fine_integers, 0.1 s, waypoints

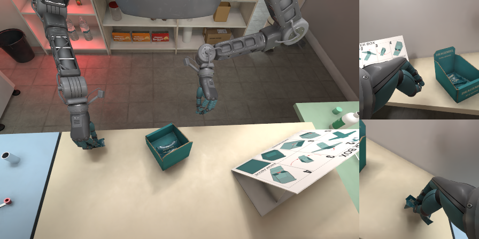R 341 -303 57, 15 11 -98, 99 -6 14, 4, tips 16 33 125, 21 50 126, 4 54 127, -12 47 122. L 248 114 114, 40 -30 -87, -88 -39 -27, 0, tips 11 -43 121, 21 -49 125, 3 -52 126, -13 -51 121. Camera 660 -44 745, -51 10 -86, 9 99 7
34130,-30262,5691,22523,21390,2844,368,1558,3333,12546,2070,5027,12562,383,5376,12676,-1208,4741,12195,24791,11427,11369,24796,-17219,8083,0,1055,-4347,12099,2134,-4900,12500,307,-5152,12601,-1255,-5077,12145

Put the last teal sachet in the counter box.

34272,-28736,8008,22192,20972,3430,0,1640,5163,11967,1988,4089,12246,435,4736,12373,-1205,4716,12186,24819,11483,11392,24849,-17217,8052,0,993,-4169,12009,2111,-4761,12448,371,-4958,12530,-1259,-5053,12154
